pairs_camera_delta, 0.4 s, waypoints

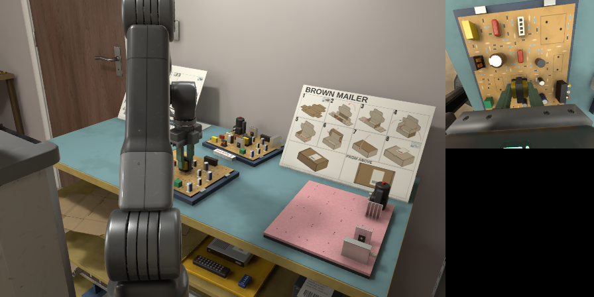R -119 45 1146, -3 91 40, 60 -31 74, 32. Base. Camera 568, 3 -91 -41

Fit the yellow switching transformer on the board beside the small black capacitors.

position x=-1 y=+13 z=+5 grip=-7 | base forward=+0 left=+0 turn_left=+0.0
